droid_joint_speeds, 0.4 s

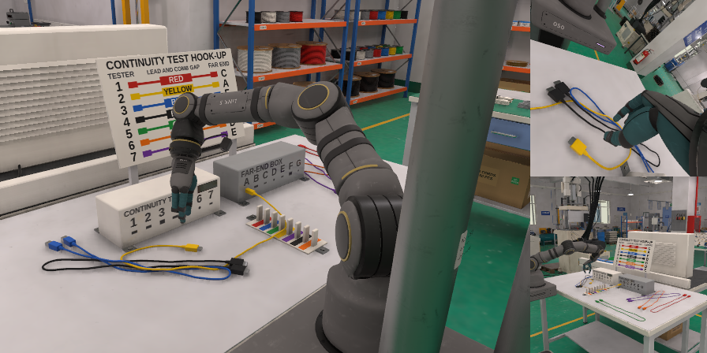R joints 40 64 58 64 162 -93 65, 498 -15 98, 0 -1 -100, -56 83 -1, 12, tips 12 22 105, 13 56 106, 5 36 62. Torso joints 512. Base. Camera -189 506 525, 62 -69 -37, -73 -68 3

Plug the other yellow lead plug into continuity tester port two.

[0.01, -0.01, 0.00, 0.02, 0.00, 0.01, 0.00, 0.86, 0.000, 0.000, 0.000, 0.000, 0.000, 0.000, 0.000, 0.000, 0.000, 0.000, 0.048, -0.041, -0.013]
